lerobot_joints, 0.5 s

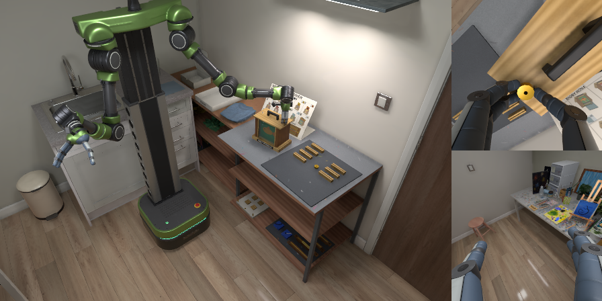R joints 56 10 132 57 -94 77, 473 -557 499, 71 -50 -50, -57 -82 0, 126, tips 0 -75 146, 12 74 147, -12 74 147. L joints 38 37 57 -40 -98 -87, 503 641 210, 0 -1 -100, -72 69 -1, 20, tips 0 19 146, 12 -19 146, -12 -17 147. Torso joints 781. Base. Camera 1652 -628 1331, -64 45 -63, 60 80 -4
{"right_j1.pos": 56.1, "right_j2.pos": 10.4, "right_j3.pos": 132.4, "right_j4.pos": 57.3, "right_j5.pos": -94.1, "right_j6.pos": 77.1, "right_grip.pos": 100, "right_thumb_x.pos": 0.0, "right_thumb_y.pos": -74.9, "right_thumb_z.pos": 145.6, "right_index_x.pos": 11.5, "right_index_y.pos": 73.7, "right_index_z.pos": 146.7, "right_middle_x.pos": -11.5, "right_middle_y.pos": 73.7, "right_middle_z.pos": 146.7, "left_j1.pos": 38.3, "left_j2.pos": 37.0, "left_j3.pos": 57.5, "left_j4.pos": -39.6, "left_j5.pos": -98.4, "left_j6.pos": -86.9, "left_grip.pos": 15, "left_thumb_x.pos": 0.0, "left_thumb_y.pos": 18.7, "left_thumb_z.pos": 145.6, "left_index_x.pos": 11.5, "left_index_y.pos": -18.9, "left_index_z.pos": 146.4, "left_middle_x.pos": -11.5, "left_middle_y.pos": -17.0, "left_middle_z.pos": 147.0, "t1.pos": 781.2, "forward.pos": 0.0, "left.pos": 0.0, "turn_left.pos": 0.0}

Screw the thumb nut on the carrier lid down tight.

{"right_j1.pos": 56.2, "right_j2.pos": 10.4, "right_j3.pos": 132.4, "right_j4.pos": 57.4, "right_j5.pos": -94.1, "right_j6.pos": 77.1, "right_grip.pos": 100, "right_thumb_x.pos": 0.0, "right_thumb_y.pos": -74.8, "right_thumb_z.pos": 145.6, "right_index_x.pos": 11.5, "right_index_y.pos": 73.6, "right_index_z.pos": 146.7, "right_middle_x.pos": -11.5, "right_middle_y.pos": 73.6, "right_middle_z.pos": 146.7, "left_j1.pos": 42.1, "left_j2.pos": 24.2, "left_j3.pos": 78.5, "left_j4.pos": -16.8, "left_j5.pos": -66.6, "left_j6.pos": -153.4, "left_grip.pos": 1, "left_thumb_x.pos": 0.0, "left_thumb_y.pos": 0.3, "left_thumb_z.pos": 137.3, "left_index_x.pos": 11.5, "left_index_y.pos": -5.0, "left_index_z.pos": 141.4, "left_middle_x.pos": -11.5, "left_middle_y.pos": -1.9, "left_middle_z.pos": 141.1, "t1.pos": 781.2, "forward.pos": 0.0, "left.pos": 0.0, "turn_left.pos": 0.0}
